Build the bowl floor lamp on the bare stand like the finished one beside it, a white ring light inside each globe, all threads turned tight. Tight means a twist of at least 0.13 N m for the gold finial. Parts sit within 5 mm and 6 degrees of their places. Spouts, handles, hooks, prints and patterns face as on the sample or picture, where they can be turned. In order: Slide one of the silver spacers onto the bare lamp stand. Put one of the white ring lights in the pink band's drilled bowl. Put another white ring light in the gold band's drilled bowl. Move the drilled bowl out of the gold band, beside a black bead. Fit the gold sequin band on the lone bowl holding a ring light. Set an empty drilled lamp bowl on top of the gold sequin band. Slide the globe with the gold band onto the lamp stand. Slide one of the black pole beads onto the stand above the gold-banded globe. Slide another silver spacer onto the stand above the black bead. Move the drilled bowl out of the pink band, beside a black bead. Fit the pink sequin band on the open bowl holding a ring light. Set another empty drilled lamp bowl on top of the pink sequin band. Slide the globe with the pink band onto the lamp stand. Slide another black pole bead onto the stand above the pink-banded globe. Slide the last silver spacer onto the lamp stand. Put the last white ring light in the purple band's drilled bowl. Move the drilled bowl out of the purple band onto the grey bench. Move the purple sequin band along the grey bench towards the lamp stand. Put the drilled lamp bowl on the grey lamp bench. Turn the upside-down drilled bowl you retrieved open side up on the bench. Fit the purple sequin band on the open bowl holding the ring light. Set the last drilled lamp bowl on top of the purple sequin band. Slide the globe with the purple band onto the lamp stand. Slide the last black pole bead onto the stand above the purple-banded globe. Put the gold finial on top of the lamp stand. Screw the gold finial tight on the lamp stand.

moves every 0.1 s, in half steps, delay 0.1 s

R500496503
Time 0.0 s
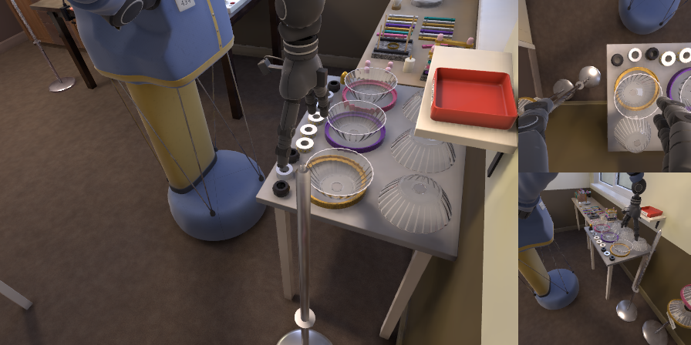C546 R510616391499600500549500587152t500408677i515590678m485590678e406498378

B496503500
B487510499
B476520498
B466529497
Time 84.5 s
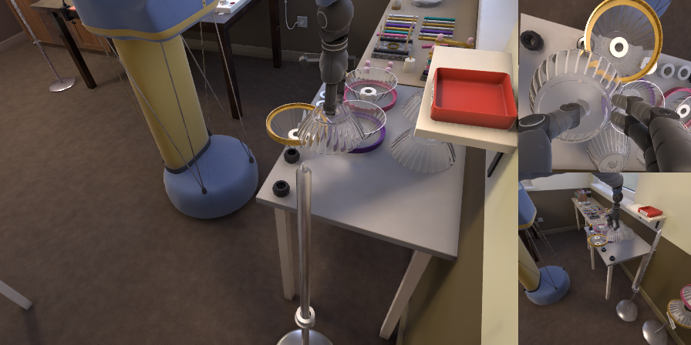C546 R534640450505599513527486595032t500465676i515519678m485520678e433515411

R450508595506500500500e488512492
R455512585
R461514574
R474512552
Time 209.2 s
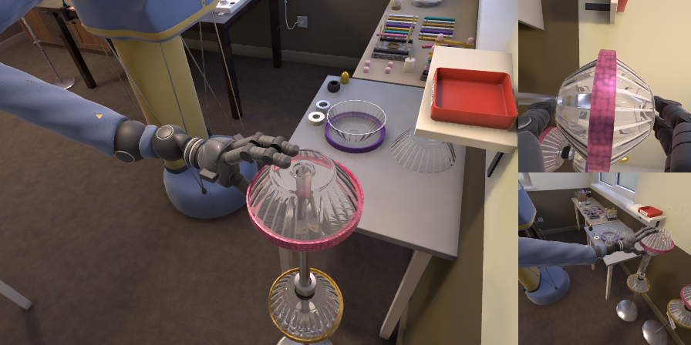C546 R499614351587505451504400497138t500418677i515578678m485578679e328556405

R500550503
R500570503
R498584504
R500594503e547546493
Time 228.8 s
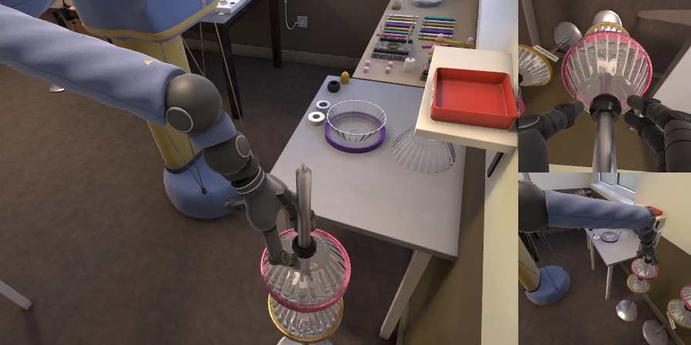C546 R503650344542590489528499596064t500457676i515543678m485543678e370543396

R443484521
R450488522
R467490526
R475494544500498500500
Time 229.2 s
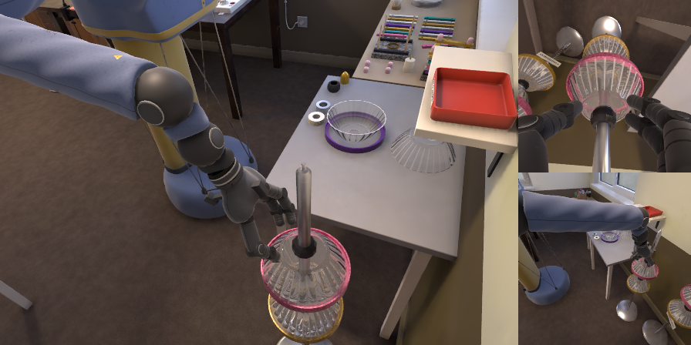C546 R493647347542590489528499596066t500455676i515543679m485543678e359543397

R479496567500496500500e464496505
R483498590500492500500
R495498606500492500500
R501504613501492501500
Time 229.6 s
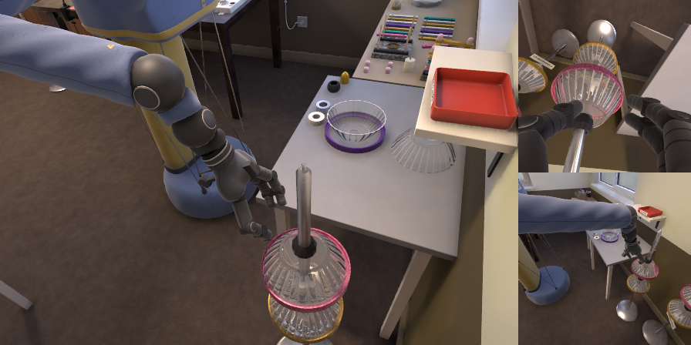C546 R489647362543590490524500597066t500455676i515543679m485543678e351542398

R509506612501490501500
R511506613501488499500e501500499
R514506613501488499500
R516504612500488500500
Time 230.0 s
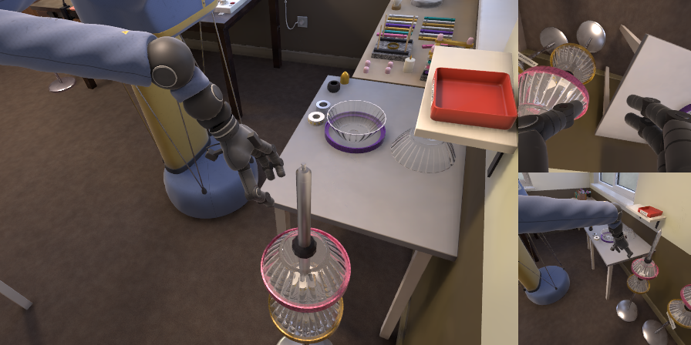C546 R491649386544590492518500598066t500455676i515543679m485543678e348543399

R519506612501488501500
R520508610503488500500
R521508612501486499500
R521508612500486500500e537504494
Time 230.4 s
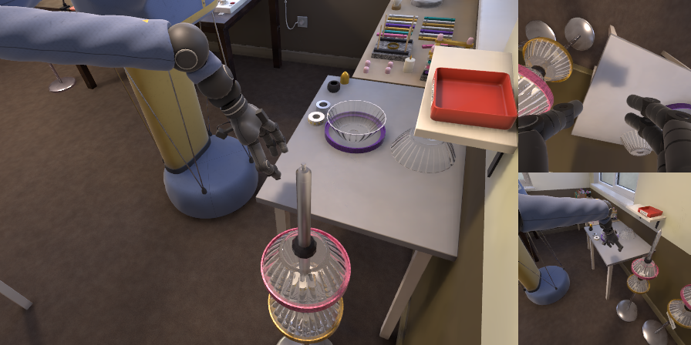C546 R495651409544590496509499600066t500455676i515543679m485543678e353544398

R523508611500486500500e550498496
R527508609500486500500
R528510611501486501500
R529510608501488501500
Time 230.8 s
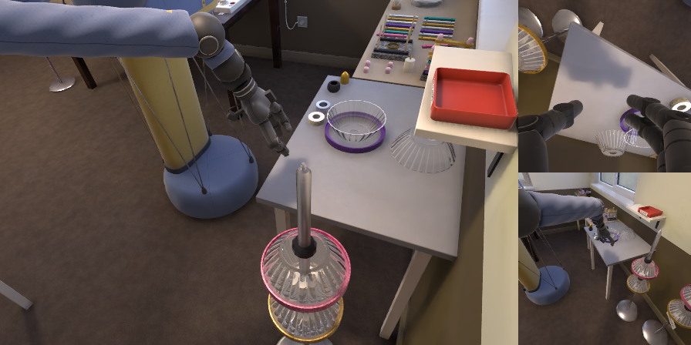C546 R500653433544590500499500600066t500455676i515543679m485543678e363544397

R529510605500488500500e567510497
R530510610501486499500e571512502
R533510607501486499500e575514503
R534512608500486500500e583516504
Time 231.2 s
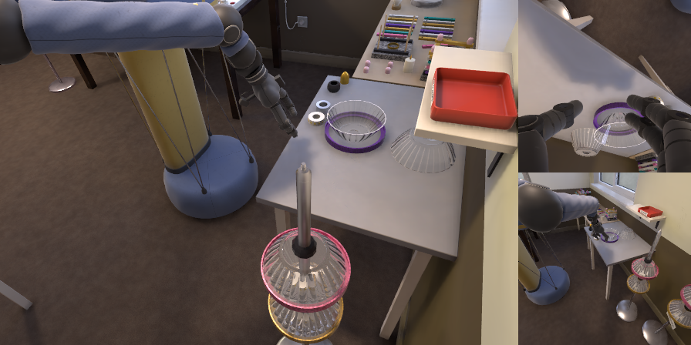C546 R507656455544590505490500599066t500455676i515543679m485543678e379547396

R536514604500488500500e590518511
R539514604500488500500e595514514
R542516605500488500500e599518519
R543518603500490500500e599522522
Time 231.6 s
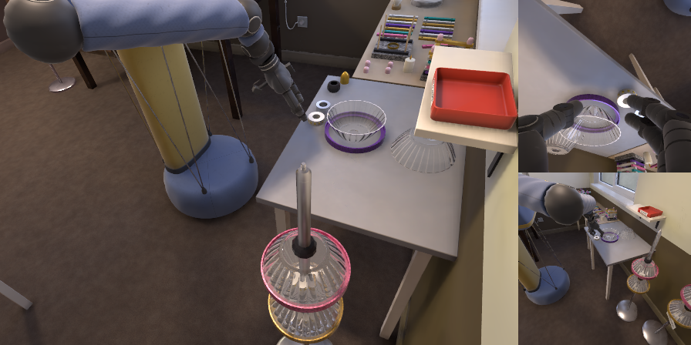C546 R515660477543590508481500598066t500455676i515543679m485543678e400549398

R548522599500490500500e600528529
R551526597500490500500e600532535
R554530591500492500500e597532537
R551538575501494499500e581530538
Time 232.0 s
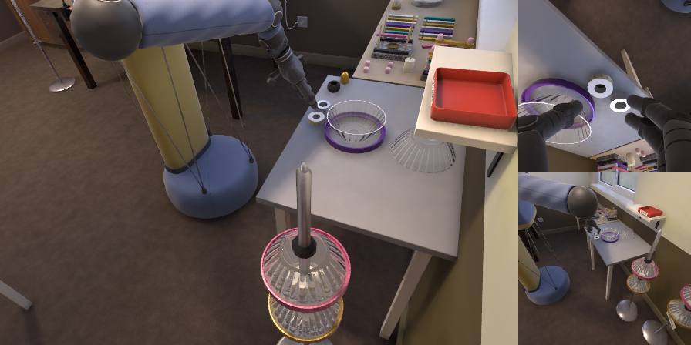C546 R525665498542590511474500597066t500455676i515543679m485543678e423554405

R546540558500494497500e560536532
R533534535e535532522
R522524518500498500500e518524511
R508512506
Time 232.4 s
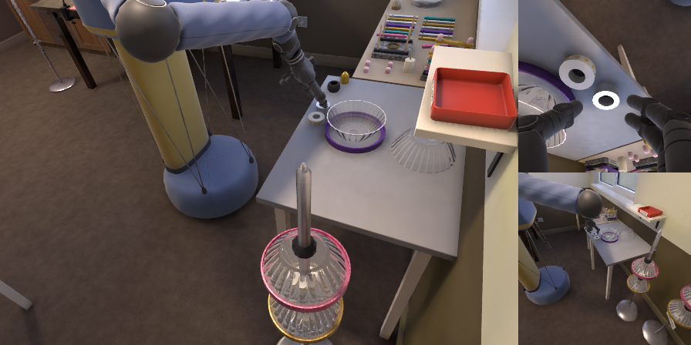C546 R534674508542590513471500596066t500455676i515543679m485543678e438561412

hold
hold
R500496503
R500498503
R503506503
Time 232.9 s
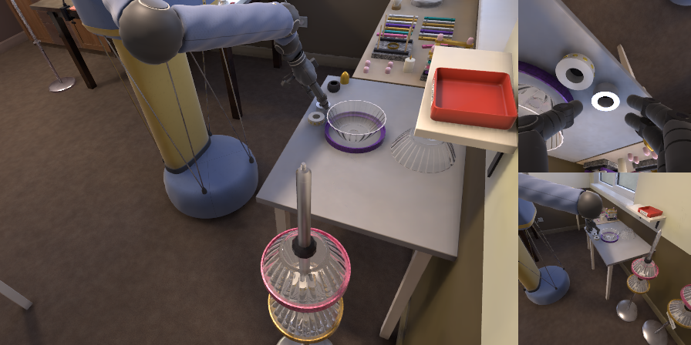C546 R535675509541590513470500596066t500455676i515543679m485543678e439562413

R504516504
R507524505
R508526503
R507524502
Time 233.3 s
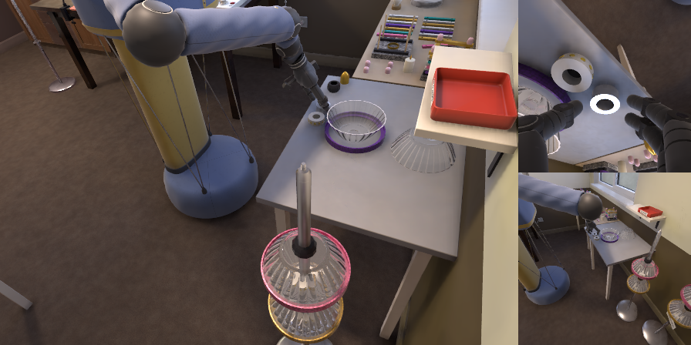C546 R536678509541590513470500596066t500455676i515543679m485543678e440565414

R505516503
R503508503
hold
R498498504
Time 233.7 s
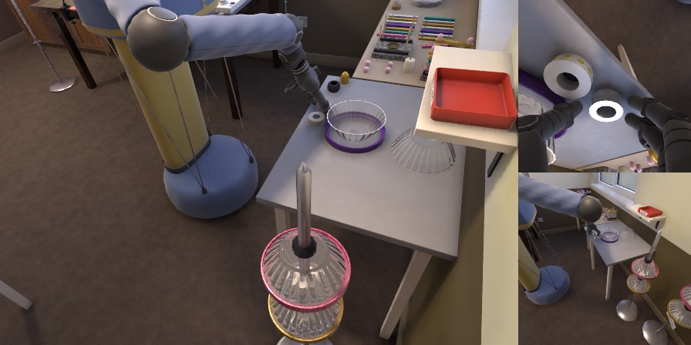C546 R537682509541590513470500596066t500455676i515543679m485543678e441567415

Rt500504500i500495499m500496500
Rt500505500m500495500
Ri500495499
Rt500504500i500495500m500495500
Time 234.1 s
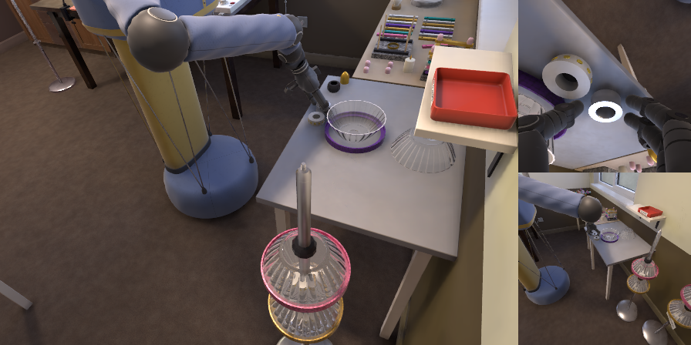C546 R537682510541590513470500596061t500458676i515540678m485541678e441568415

Rt500504500m500495500
Rt500504500i500496500m500495500
Rt500504500i500496500m500495500
Rt500504500i500496500m500495500
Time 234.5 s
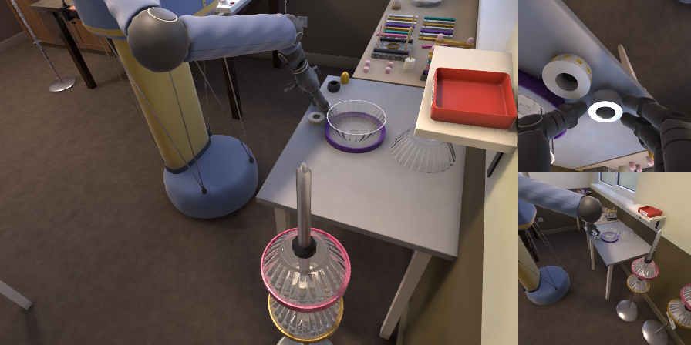C546 R537682510542590513470500596051t500462676i515535678m485535678e441568415

Rt500504500i500496500m500495500
Rt500499500i500496500m500501500
Rt500499500i500496500m500501500
Ri500496500
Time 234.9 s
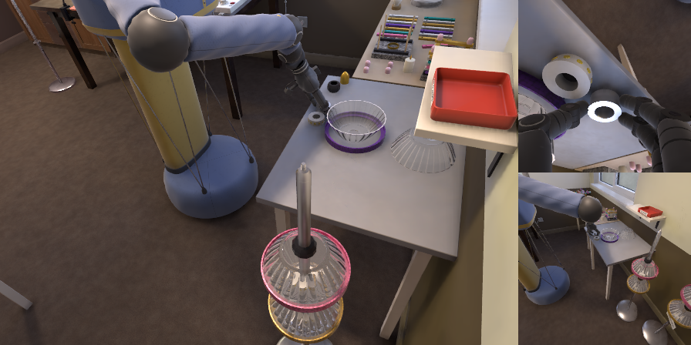C546 R537682510542590513470500596045t500465676i515531678m485533678e441568415

Ri500496500
Rt500503500i500499500m500498500
Rt500509498i500496499m500493499
Rt500515496i500492497m500489497
Rt500515496i500490497m500489497
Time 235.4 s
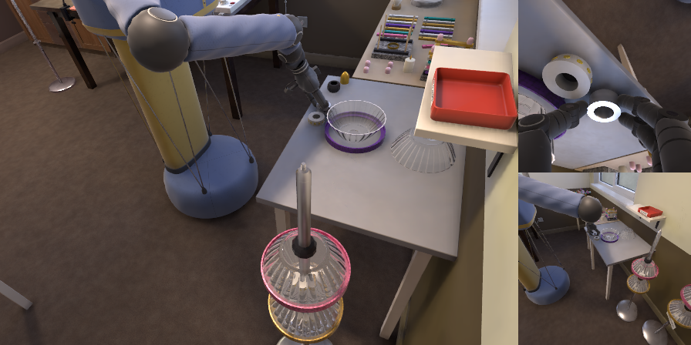C546 R537682510542590513470500596043t500465676i515529678m485532678e441568415

Ri500488497m500488497
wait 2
R500484503
R500470503e499482496
R500458503e499472493
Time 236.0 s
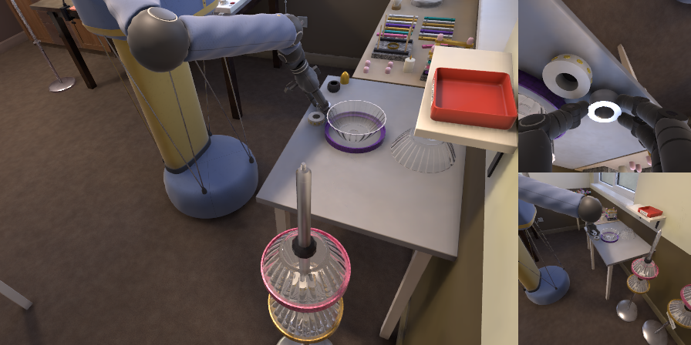C546 R537682510541590513470500596041t500466676i515528678m485531678e441567415

R497452500e496470493
R491444492500502500500e485464486
R483436481
R471428459500504500500
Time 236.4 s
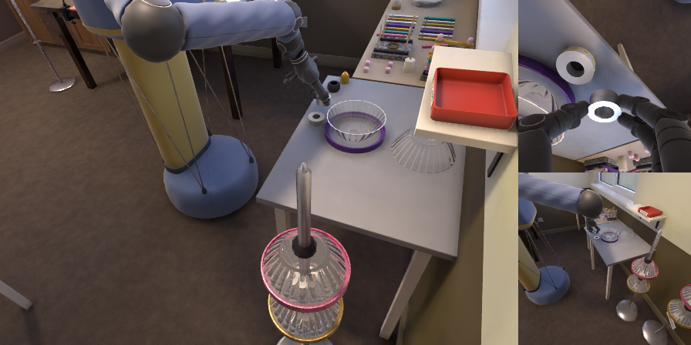C546 R536672509542590513471500596041t500466676i515528678m485531678e440560413

R463422442500506500500
R459422429499508501500e423448464
R461424425499508501500e417448464
R464428420500508500500e407452467
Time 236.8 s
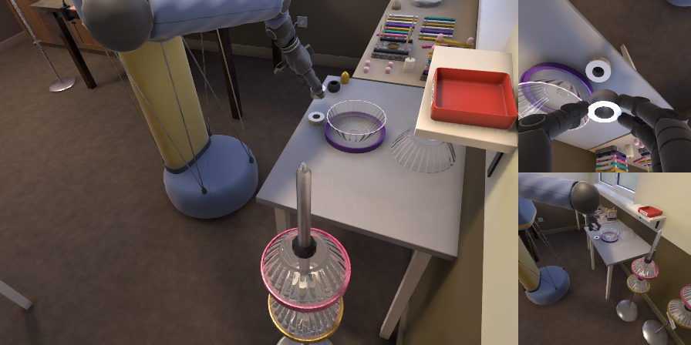C546 R529656497543590511475500597041t500466676i515528678m485531678e427550406

R467434417500508500500e407456470
R467434412499510501500
R470434412499510501500
R472438410500510503500
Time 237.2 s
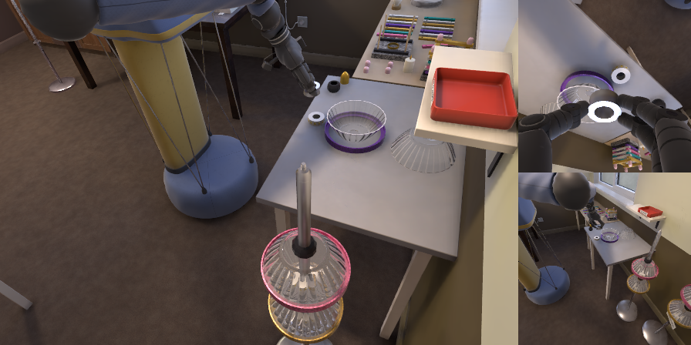C546 R522642479544590508481500598041t500466676i515528678m485531678e408540400

R474436411500512500500
R475438408500512500500e418474492
R475440408499512501500e422476494
R477440408499512501500e431480497
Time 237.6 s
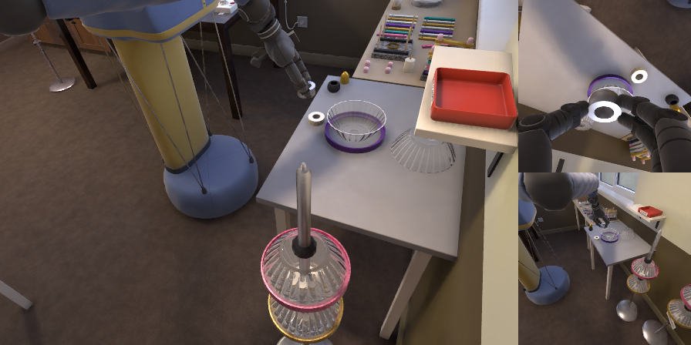C546 R516629459544590505489500599041t500466676i515528678m485531678e389534397

R479442407500512500500e433484500
R480442405500512500500e433488500
R480440405499512501500e442488501
R482442407499512501500e454488503
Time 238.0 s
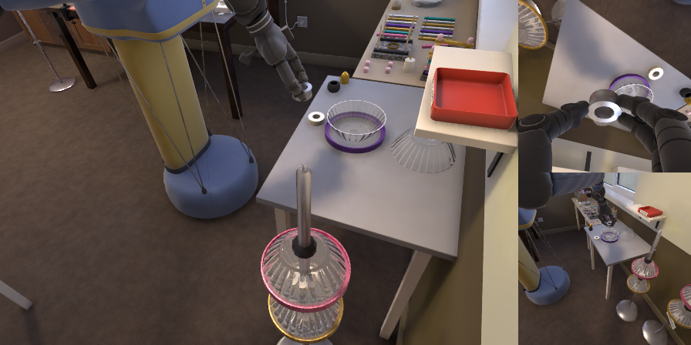C546 R511617437544590502498499600041t500466676i515528678m485531678e374530397

R485442404497512500500e454490503
R485444404497512500500e460492503
R483444405499512501500e464494502
R485446404500512500500e474490504
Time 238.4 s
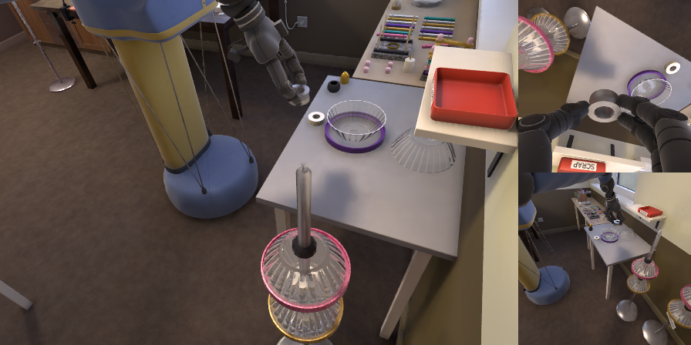C546 R508606416544590497506500600041t500466676i515528678m485531678e365527397

R486446403500512500500
R488446401497512500500
R489446403497512500500
R491448402499510501500
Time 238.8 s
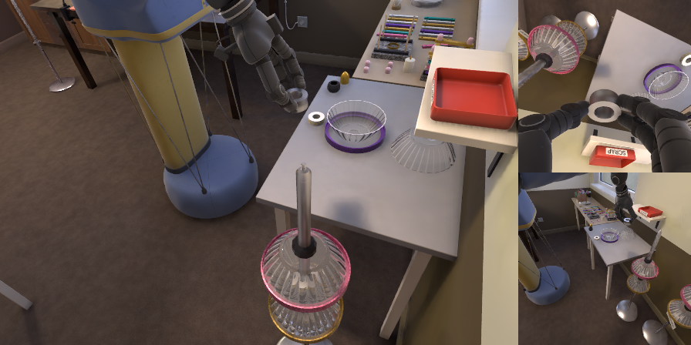C546 R505595395544590494515499599041t500466676i515528678m485531678e360525398

R491448402499510501500e504482502
R492450400497510500500
R494450399497510500500
R496456399497508500500
